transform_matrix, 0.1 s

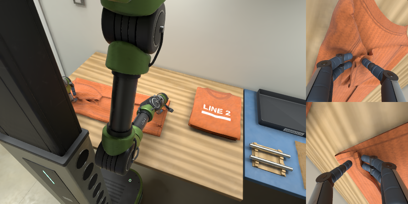R 411 -240 36, 48 1 -88, -83 33 -45, 22, tips 0 -20 146, 12 19 147, -12 19 147. L 280 264 48, 27 1 -96, 87 43 25, 22, tips 0 20 145, 12 -19 146, -12 -19 146. Base. Camera -317 -394 843, 67 19 -72, 33 -94 6
right matrix: -0.285 -0.831 0.477 0.411 -0.944 0.330 0.010 -0.240 -0.166 -0.447 -0.879 0.036; gripper: 0.022; thumb: 0.000 -0.020 0.146; index: 0.012 0.019 0.147; middle: -0.012 0.019 0.147
left matrix: -0.416 0.868 0.273 0.280 0.903 0.430 0.007 0.264 -0.111 0.249 -0.962 0.048; gripper: 0.022; thumb: 0.000 0.020 0.145; index: 0.012 -0.019 0.146; middle: -0.012 -0.019 0.146
base: 0.000 0.000 0.000

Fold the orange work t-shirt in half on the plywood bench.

right matrix: -0.290 -0.845 0.449 0.410 -0.945 0.328 0.007 -0.240 -0.153 -0.423 -0.893 0.039; gripper: 0.027; thumb: 0.000 -0.022 0.146; index: 0.012 0.021 0.147; middle: -0.012 0.022 0.147
left matrix: -0.417 0.871 0.260 0.280 0.903 0.431 0.005 0.264 -0.107 0.237 -0.966 0.051; gripper: 0.027; thumb: 0.000 0.023 0.145; index: 0.012 -0.021 0.146; middle: -0.012 -0.022 0.147
